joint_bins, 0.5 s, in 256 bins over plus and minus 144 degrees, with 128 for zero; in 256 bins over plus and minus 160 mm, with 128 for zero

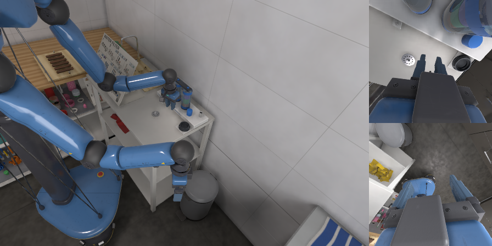R joints 9 30 85 0 -115 -9, 591 -300 157, 0 0 -100, 0 -100 0, 94. L joints 1 19 88 -6 -103 50, 567 243 83, 8 10 -99, 79 -62 0, 27. Torso joints 731. Base. Camera 523 -698 931, 10 69 -72, 99 -4 11

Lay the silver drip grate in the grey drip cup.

128 128 128 128 128 128 255 132 119 136 132 125 114 73 128 128 128 128
